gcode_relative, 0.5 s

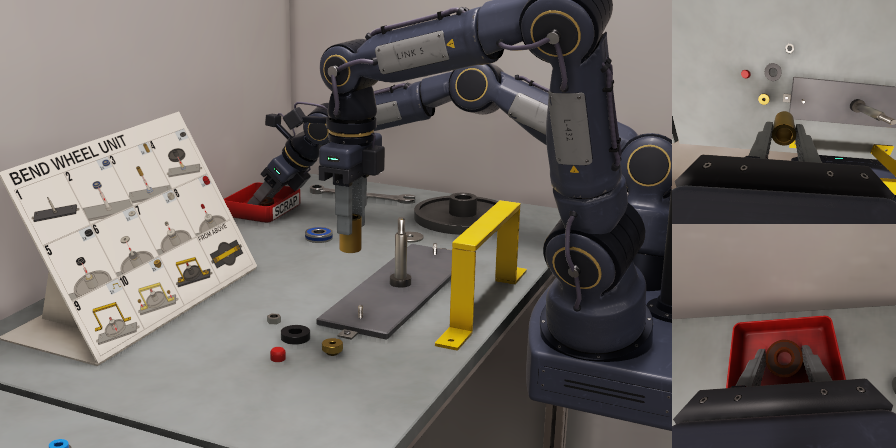R 822 -179 884, 64 3 -76, 3 -100 -1, 51. L 391 285 1044, 0 1 -100, 0 -100 -1, 31. Base. Camera -227 1544 1527, 43 -84 -33, -89 -45 -1

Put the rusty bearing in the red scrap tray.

T1 G91 G1 X-0.1 Y-0.1 Z-3.1 A0.0 B0.0 C0.0 S67.5
T2 G91 G1 X0.0 Y0.0 Z0.0 A0.0 B0.0 C0.0 S21.8
